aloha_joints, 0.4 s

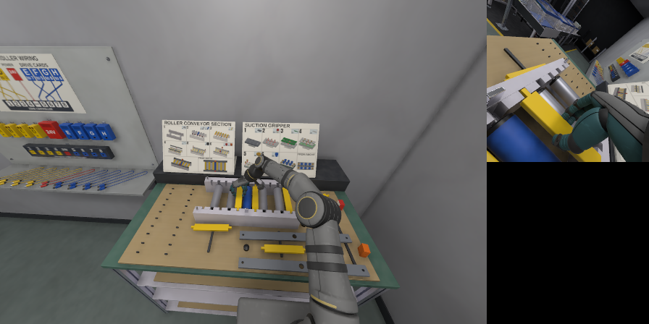R joints 8 59 41 59 3 60 -79, 566 218 107, 0 1 -100, 0 100 1, 25, tips 12 20 105, 18 58 106, 4 58 105. Torso joints 578. Base. Camera 27 164 714, 80 5 -60, 6 -100 0
[0.144, 1.038, 0.707, 1.025, 0.049, 1.047, -1.374, 0.31, 0.012, 0.020, 0.105, 0.018, 0.058, 0.106, 0.004, 0.058, 0.105, 0.578, 0.000, 0.000, 0.000]

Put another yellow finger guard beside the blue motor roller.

[0.146, 1.057, 0.703, 1.033, 0.047, 1.025, -1.389, 0.12, 0.015, 0.037, 0.100, 0.017, 0.046, 0.102, 0.003, 0.053, 0.103, 0.578, 0.000, 0.000, 0.000]
